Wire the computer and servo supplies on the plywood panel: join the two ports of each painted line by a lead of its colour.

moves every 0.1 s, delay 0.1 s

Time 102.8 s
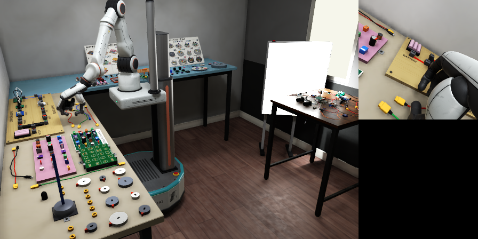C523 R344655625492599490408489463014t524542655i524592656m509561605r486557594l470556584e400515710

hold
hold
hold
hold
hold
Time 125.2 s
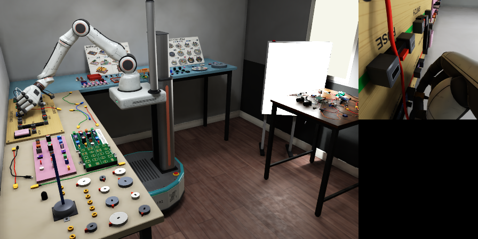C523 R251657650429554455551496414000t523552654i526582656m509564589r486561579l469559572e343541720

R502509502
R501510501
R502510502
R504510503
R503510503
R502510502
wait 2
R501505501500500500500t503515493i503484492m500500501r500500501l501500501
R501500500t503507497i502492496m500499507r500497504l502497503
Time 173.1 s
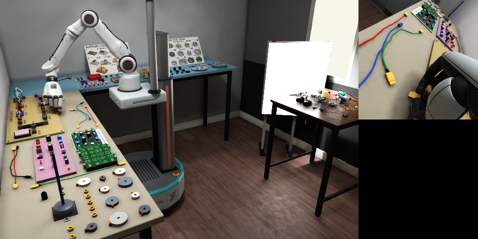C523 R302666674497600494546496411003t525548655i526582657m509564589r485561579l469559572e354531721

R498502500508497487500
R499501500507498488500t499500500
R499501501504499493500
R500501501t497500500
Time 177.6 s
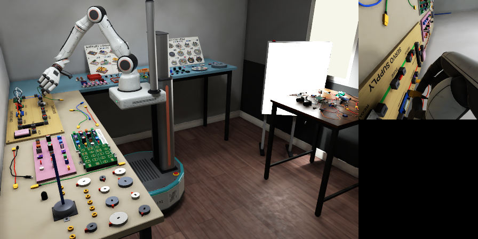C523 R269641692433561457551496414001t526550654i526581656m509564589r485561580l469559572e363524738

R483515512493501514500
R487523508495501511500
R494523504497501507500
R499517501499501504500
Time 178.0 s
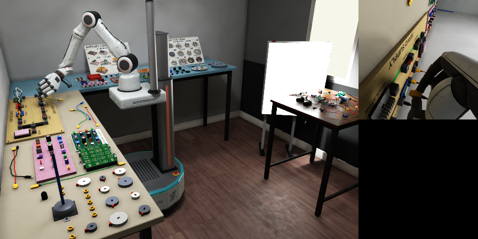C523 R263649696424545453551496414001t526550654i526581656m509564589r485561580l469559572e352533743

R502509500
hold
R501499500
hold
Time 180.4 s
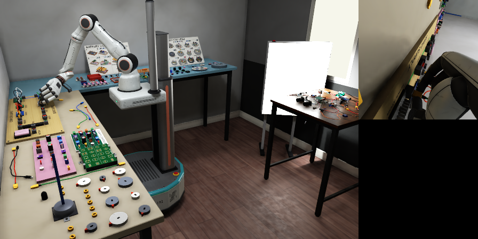C523 R263656696423545454552502415001t525551654i526581656m509564589r485561580l469559572e348536743

hold
R501502500t503512495i502488495
R501501500t501504498i501496498
Rt500499500i500501500l500500501
Rt500499500l500500501
R501501500500500500500t500499500i500501500l501500500
Rt500499500l501500499
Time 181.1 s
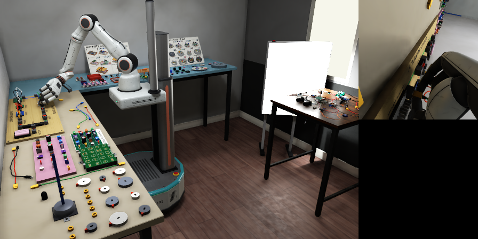C523 R263656696424545454552502415004t525548654i526584656m509564589r485561580l469560572e348536743

hold
Ri500500499
R502498501t501498499i500502499
R507494504500500499500t500491502i498509500m500498506r500497504l501498505
R514489508500499497500t500492500m500497510r501496505l500498504
R519481511501499493500t499495501i499506501m500497511r501497509l500497508
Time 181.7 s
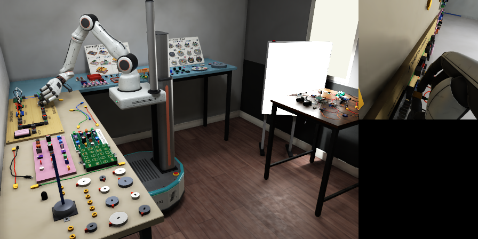C523 R265655697424546454553501415012t525543655i525589656m509563592r485559582l469558575e351534744

R520475512502499488500m500500509r501499507l500499505
R518473510503499485500t499501500m500501506r500499505l501500504
R515474509504499483500r500500503l501500502
R511476511504499482500m499500502r499500503l501500502
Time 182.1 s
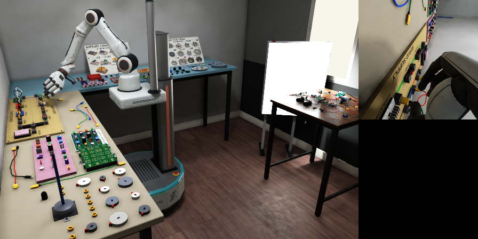C523 R274644703437563455553494415015t524541655i524593656m509562604r486557591l469557581e362525743

R509480515504499482500l500500502
R507485521505499482500m500500501r500500502l500500502
R505491524505499482500
R501496525505499482500l501499501
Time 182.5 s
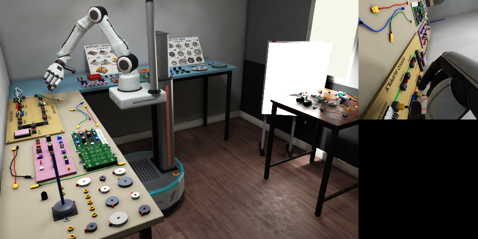C523 R278639710453579460551487415015t524541655i524593656m509561605r486557593l469556583e364524744

R499500526505500482500l501499501
R498503526506500482500
R497505526506500482500
R496508525506500483500
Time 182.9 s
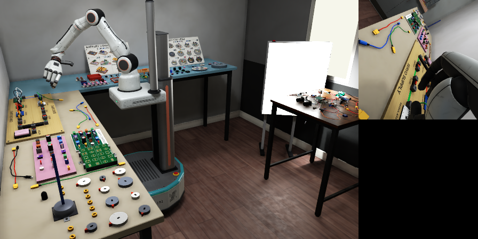C523 R278640723480592467547480414015t524541655i524593656m509562605r486557593l470555584e355531748

R496511524506500483500
R498517522506500484500
R499523518505500487500
R501524510504500492500
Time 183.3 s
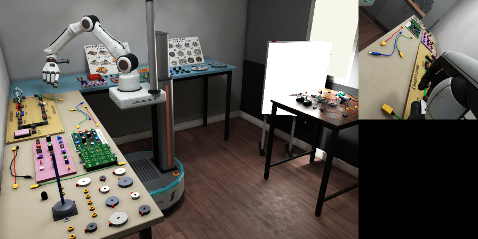C523 R278646732500597474542477412015t524541655i524593656m509562605r486557594l470555584e344542752

R501520502502500496500
R502511498
R502503499
hold
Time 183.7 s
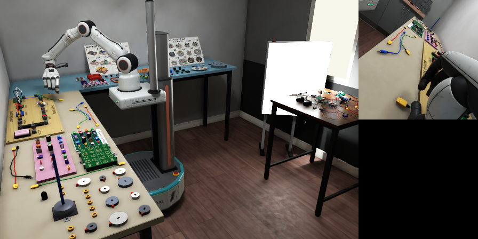C523 R278654734506597477541476412015t524541655i524593657m509562605r486557594l470555584e341546752

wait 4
R501499499
hold
hold
hold
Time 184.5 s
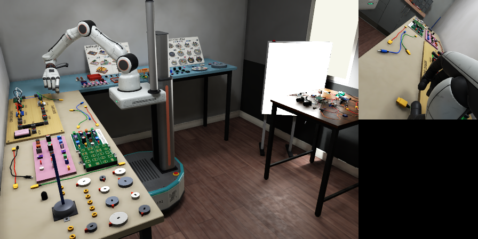C523 R278654734506597477541476412015t524541655i524593656m509561605r486557594l470555584e341545752

R503507499506503501500t500501500i500499500
R505517497511506502500t501503499i501496499m500500498r500501498l500500498
R506521496514507504500t500501500i500499500m500501500r499500500l501500500
R505521497514507504500t500503499i500497499m500500498r500500499l500500499
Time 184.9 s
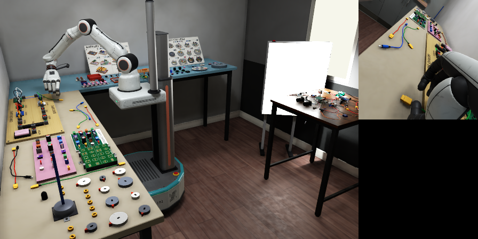C523 R279661733502599490534489407012t524543654i525591656m509562604r486557592l470555583e344541749

R503517499509504503500t500499500i500501500m500500502r500500501l500500501
R502513500r500500501
R501506500
hold
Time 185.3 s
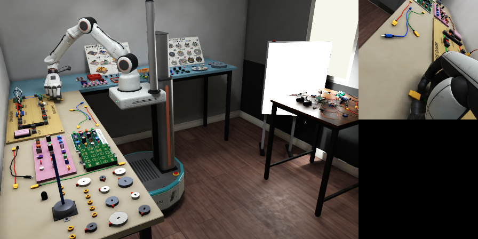C523 R279667734500600497531498405013t524542654i525592656m509562606r486557594l470555584e344540748

hold
R501499500
Rt500503500i500498500
Rt500505500i500496500
Ri500496500
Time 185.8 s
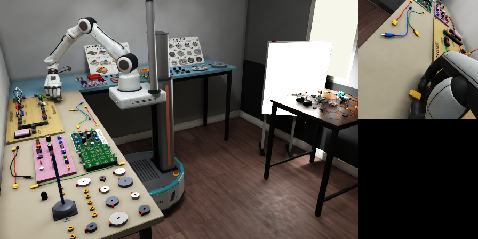C523 R279667734499600497531498405010t524544654i525590656m509562606r486557594l470555584e344540748

Ri500495500
Rt500502500i500495500
Ri501495500
Rt500502500i501495500
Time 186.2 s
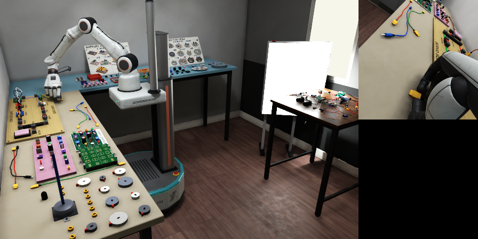C523 R279667734499600497531498405004t524548654i526584657m509562606r486557594l470555584e344540748

Rt500503500i501495500
Rt500499500i499500500
Rt500501499i500498499m500500499r500500499l501500499
Rt501504498i501496497m500500495r500500496l501501496
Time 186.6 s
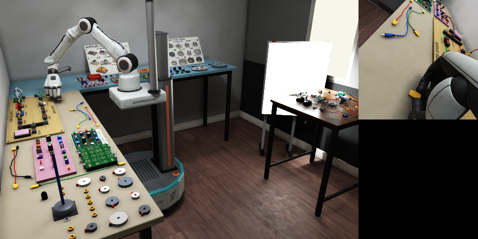C523 R279667734499600497531498405003t524548654i525583657m509562606r486557594l470555584e344540748

Rt501506498i501494497
Rt501506498m500500495r500500496l501501496
R501496500t501507498i501494498m500500495r500500496l501501497
R501492500r500500496l501501497
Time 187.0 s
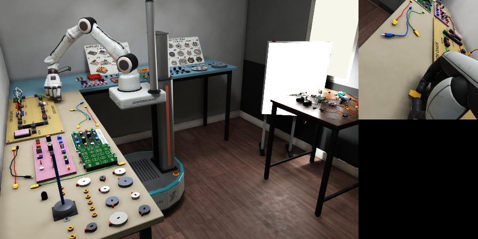C523 R279666734499600497531498405001t525549654i526581656m509562598r486557587l470557579e344540748

R501488500m500500496r500501496l500501497
R501487500m500500496r500501496l500501497
R501490500
Rm500500496r500501496l500501497
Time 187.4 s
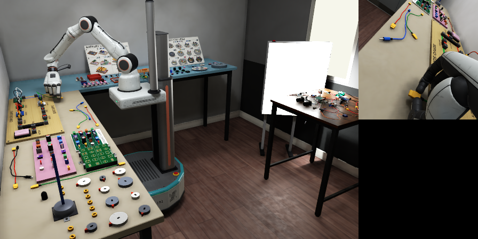C523 R279661734499600497531498405001t525549654i526581657m509562593r486558583l470558575e346538747

hold
Rm500501497r499501497l500501497
R500499499m500502498r499502498
R496496494499499503500
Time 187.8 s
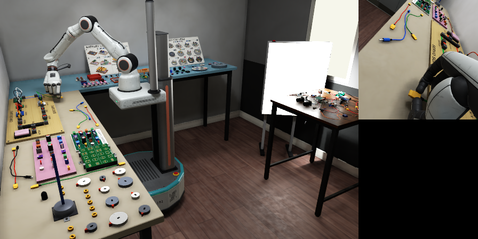C523 R279662734499600497531498405001t525549654i526581657m509563590r486559580l469559572e346538747

R492494490498497505500
R491495489497494508500
R491498489496492510500
R494505492496492510500
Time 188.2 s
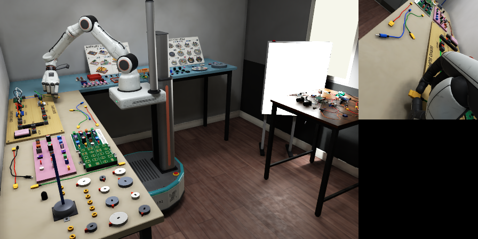C523 R275660729489599492539497408002t525549654i526581657m509564589r486560579l469559572e347537746

R497512496496492509500
R500514498496494506500
R501511499499497502500t500505498i500495498r500501500
R500506500504499494500t500502499i500498499
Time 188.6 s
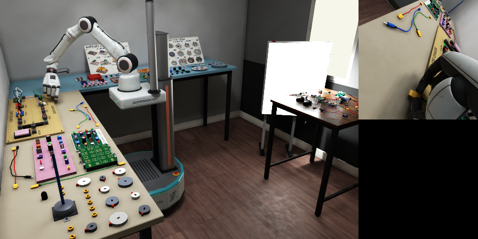C523 R273666727483598487548497412002t524549654i526581657m509564589r486560579l469559572e345540746

R499502499507499487500t500499500i500501500r500499500
R499501499509499484500r500499500
R499501499509499483500
R499501499509499483500
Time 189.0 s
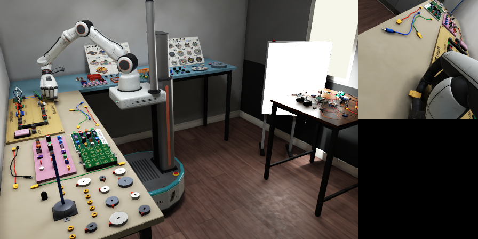C523 R274666727506600500548497412004t525548654i526583657m509564589r486559580l469559572e337548743

R499501500509499484500
R500501500506499491500
R501502500
R502501500500500499500i500499499
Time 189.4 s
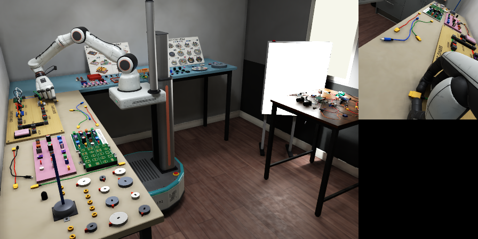C523 R274667728517598507549498413004t525548654i526583657m509564589r486559580l469559572e332555741

Rt499501500i501498499
Rl499500500
hold
Ri500499500m500498508r500499506l501498506
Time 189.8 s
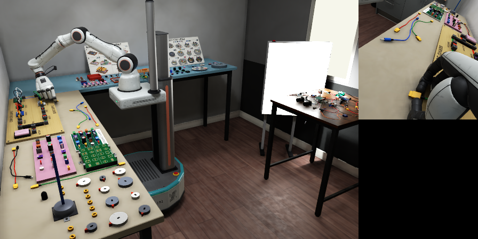C523 R274667728517598507549498413004t525548655i526582656m509564590r486559580l468559572e332555741

Rt499508497i500493497m499498514r500498512l502496511
Rt501515494i502487494m500499508r500499507l502498507
Rt501519491i503484491m500501498r500501499l501501499
Rt501517492m500500496r500500496l501501497
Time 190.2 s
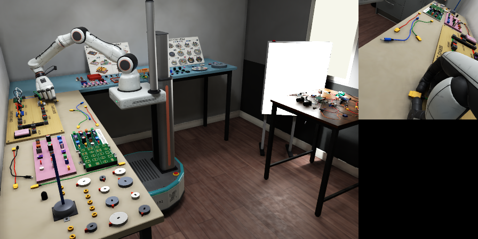C523 R274667728517598507549498413000t526550654i527581656m509562597r486558586l470557578e332555741

R501499499500500500500t501517492i503484491m500500496r500501496l501501497
R501496498i502484491m500500496r500501496l500501497
R502492498m500500496l500501497
R502489500m500500496r499501496l500501497
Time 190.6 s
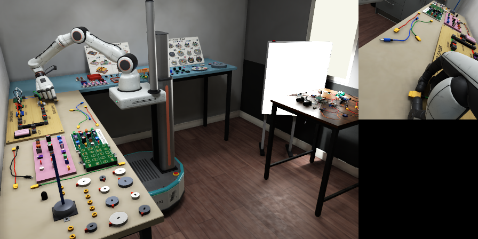C523 R274665727517598507549498413000t525551654i526581656m509562593r486559582l469558575e333554741

R501491501m500501497r499501497l500501497
hold
Rm500502498r500502499
hold
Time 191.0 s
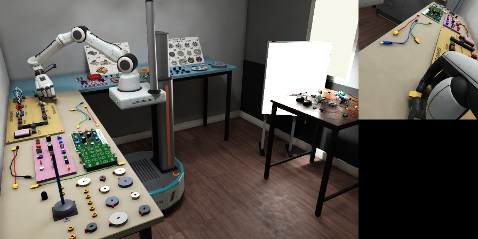C523 R274663728517598507549498413000t525551654i526581656m509563590r486560580l469559572e333553741

hold
R502491498500500501500
R502480495499500503500
R502471491496500507500
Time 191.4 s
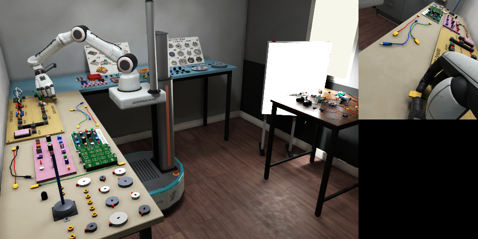C523 R274660727516599507549498413001t525551654i526581656m509564589r486561580l469559572e335550740

R503467487493500511500
R504469484491500513500
R505476481490501515500
R504482479490501515500
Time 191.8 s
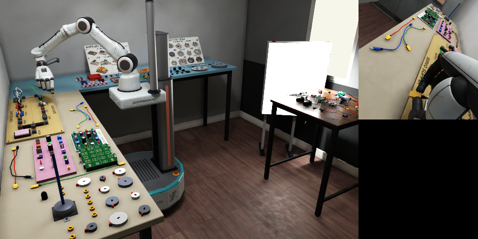C523 R275646718493600493549497413001t525551654i526581656m509564589r486561580l469559572e347536740

R504484477490500516500
R504486476490500516500
R505488475490501516500
R504489474490501516500
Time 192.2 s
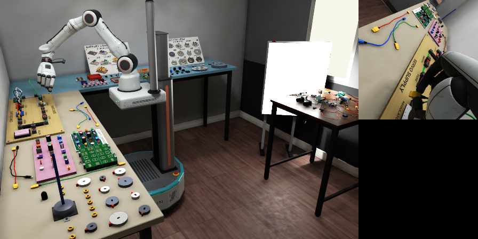C523 R275641708473594480549496413001t525551654i526581656m509564589r486561580l469559572e359527738

R503491474490500516500
R503493474490500516500
R502495473490500516500
R501498472490501516500
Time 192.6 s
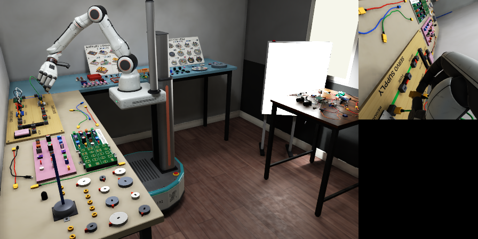C523 R274637694449579467550495413001t525551654i526581656m509564589r486561580l469559572e367522736

R500501472490501516500
R499507472491500517500
R498514472491501517500
R499522479493501514500
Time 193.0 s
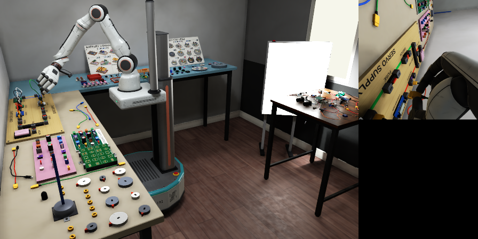C523 R273639683433562459549496413001t525551654i526581656m509564589r486561580l469559572e367522734

R500529488495501511500
R500527495496500507500
R501521499497500504500
R501513500
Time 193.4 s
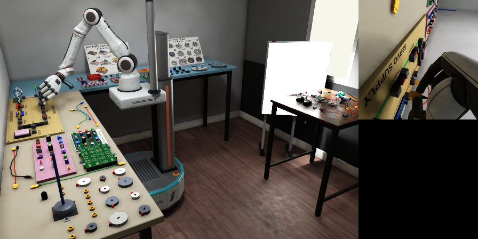C523 R272650679426552457549497413001t525551654i526581656m509564589r486561580l469559572e358527734

hold
R501500500
hold
hold
R501501500501499499500
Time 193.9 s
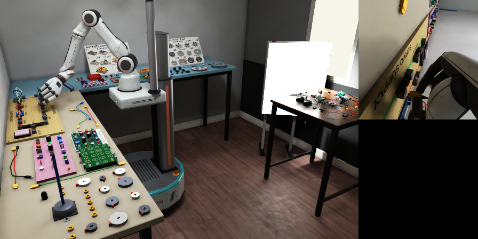C523 R272652679426551456549496413001t525551654i526581656m509564589r486561580l469559572e356528734

R500503501
R500504501500499499500
R501503500
R501503500
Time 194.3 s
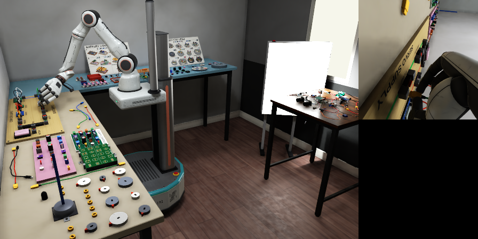C523 R272654679427553456550496414001t525551654i526581656m509564589r486561580l469559572e355529734

R501504500
R501503501
hold
R501501500
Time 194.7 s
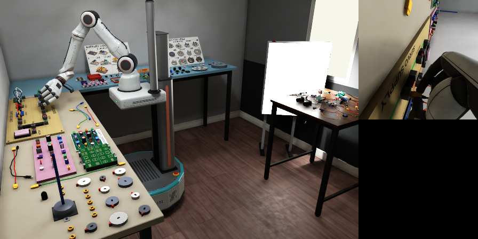C523 R273654679427552456550496414001t524551654i526581656m509564589r486561580l469559572e354530734

hold
hold
R500502501
hold
R500503501
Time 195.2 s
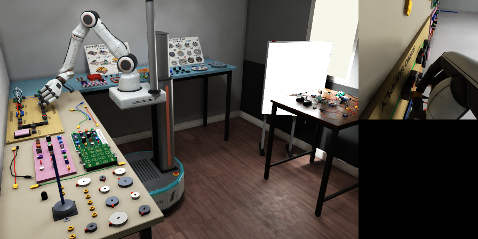C523 R272655679427552456550496414001t524551654i526581656m509564589r486561580l469559572e354530734

R500504501
hold
hold
R500503500
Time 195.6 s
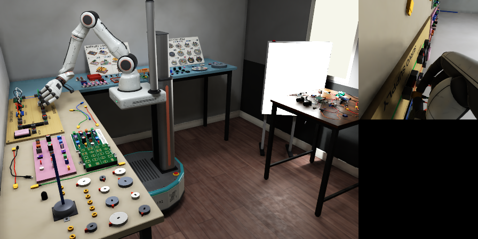C523 R272655679427552456550496414001t524551653i526581656m509564589r486561580l469559572e354530734

R500504501
R500506501
R500505501
hold
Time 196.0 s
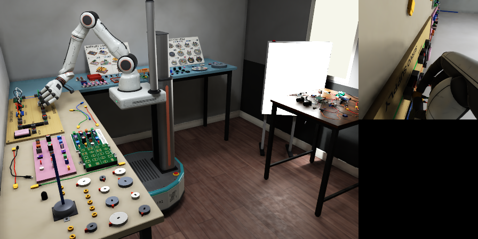C523 R272656679427552456550496414000t524551653i526581656m509564589r486561580l469559572e353531734

hold
R501502500t503515494i503485493m500499501r500500501l500500501
R501501500t502508497i501493496m500498507r500498506l501498505
Rt501500500i500501499m500498514r500496512l502497510
R501501500t501497501i500504500m500500510r500498507l501498506
Rt501497501i499503501m500501506l500499503
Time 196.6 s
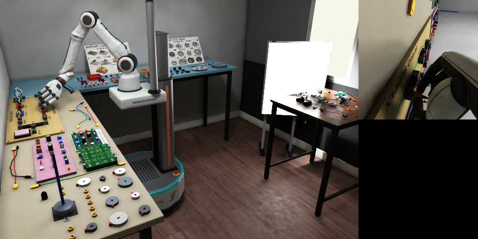C523 R272656680427553456550496413001t524550654i526583656m509562599r486558589l470556580e353531734

Rt501497501i499503501m500500503r500500503l500500503
Ri500501501m500500503r500499504l500500502
Rt500499500r500500503l500500503
R502498501t500498500i500502500m499500502r500500502
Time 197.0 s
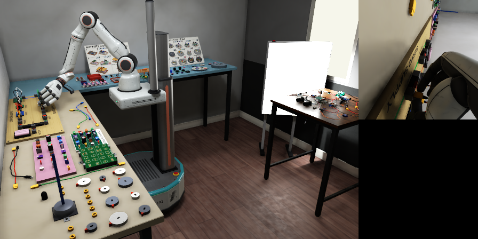C523 R272657679427553456550496414006t525547655i525587657m509562604r486557592l469556583e353531734

R507493505501499499500t500497500
R513488508502498498500t500498500l501499501
R518480510505496495500
R519475510509493492500
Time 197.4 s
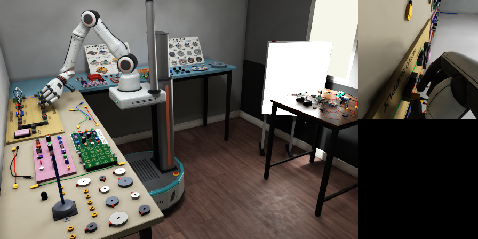C523 R277652682431557455553498415009t525545655i525589657m508562605r486557594l470555585e359526735

R516474509511492490500
R513476508513492489500
R513479507514492489500
R514482507514492488500
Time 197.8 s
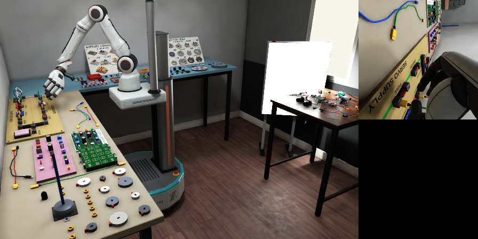C523 R285643686445573460563505422009t525545655i525589657m508562605r486557594l470555585e371520734

R515486508513492488500
R516489509514492489500
R517493510514492489500
R517495509514493489500
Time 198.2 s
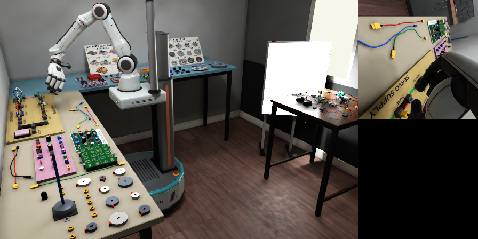C523 R291639690460586470571509430009t525545655i525589657m508562605r486557594l470555585e374518732

R518498509514493489500
R518500509514492489500
R517501509514492490500
R517502508514493490500
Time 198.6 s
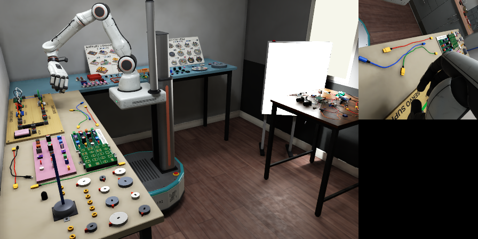C523 R300639695476596485580511441009t525545655i525589657m508562605r486557594l470555585e373519729

R518503508514493489500
R517504508514493489500
R517505508514493490500
R517506508514493490500
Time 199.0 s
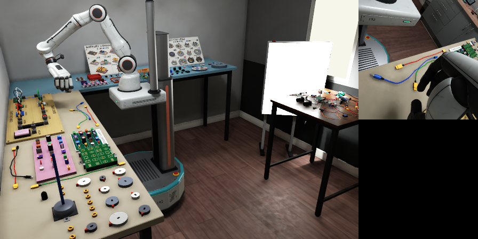C523 R309641701493600507588509454009t525545655i525589657m508562605r486557594l470555585e368521725

R517507508514493489500
R516508507514493490500
R517510508515493490500
R516511508514493490500
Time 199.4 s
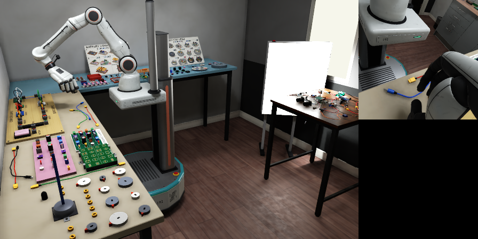C523 R316644705504597526593505464009t525545655i525589657m508562605r486557594l470555585e362526719

R515518509513493490500
R513524509512494491500
R509524508508497494500
R504521506504499497500
